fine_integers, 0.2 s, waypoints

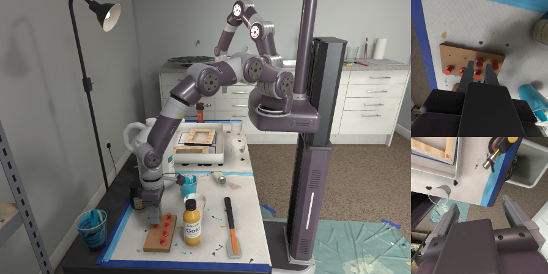R 321 -438 240, 1 -1 -100, 52 -86 1, 94. L 431 522 57, 1 1 -100, 10 -100 0, 25. Base. Camera 152 1191 648, 15 -90 -41, -99 -15 -2
32120,-43846,24050,30169,8410,116,9400,43125,52159,5725,-31331,-1514,-106,2525,0,0,0

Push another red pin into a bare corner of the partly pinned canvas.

32141,-43825,24053,30169,8410,114,9400,43098,52026,4415,-31329,-1514,-113,2525,5,-3,-1
